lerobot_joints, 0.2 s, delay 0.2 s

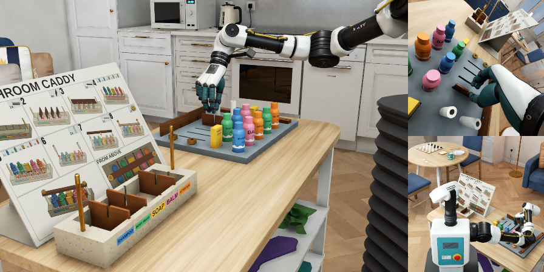R joints 23 63 79 89 -80 -54, 468 -546 82, 0 0 -100, 71 70 0, 16, tips 15 31 124, 24 62 126, 7 63 125, -10 40 66, -22 39 60. Torso joints 294. Base. Camera 817 721 429, -23 -92 -32, -97 24 -1
{"j1.pos": 22.6, "j2.pos": 62.6, "j3.pos": 78.7, "j4.pos": 89.0, "j5.pos": -80.0, "j6.pos": -54.3, "grip.pos": 17, "thumb_x.pos": 15.0, "thumb_y.pos": 31.4, "thumb_z.pos": 124.4, "index_x.pos": 23.7, "index_y.pos": 62.2, "index_z.pos": 125.7, "middle_x.pos": 6.7, "middle_y.pos": 62.7, "middle_z.pos": 125.3, "ring_x.pos": -9.8, "ring_y.pos": 40.5, "ring_z.pos": 66.1, "little_x.pos": -21.6, "little_y.pos": 39.0, "little_z.pos": 59.8, "t1.pos": 294.3, "forward.pos": 0.0, "left.pos": 0.0, "turn_left.pos": 0.0}

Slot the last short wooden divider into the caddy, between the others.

{"j1.pos": 22.4, "j2.pos": 62.6, "j3.pos": 78.4, "j4.pos": 89.1, "j5.pos": -79.8, "j6.pos": -54.8, "grip.pos": 17, "thumb_x.pos": 15.1, "thumb_y.pos": 31.4, "thumb_z.pos": 124.4, "index_x.pos": 23.7, "index_y.pos": 62.2, "index_z.pos": 125.7, "middle_x.pos": 6.7, "middle_y.pos": 62.7, "middle_z.pos": 125.2, "ring_x.pos": -9.8, "ring_y.pos": 40.5, "ring_z.pos": 66.3, "little_x.pos": -21.4, "little_y.pos": 39.0, "little_z.pos": 59.8, "t1.pos": 294.3, "forward.pos": -0.1, "left.pos": 0.0, "turn_left.pos": 0.0}
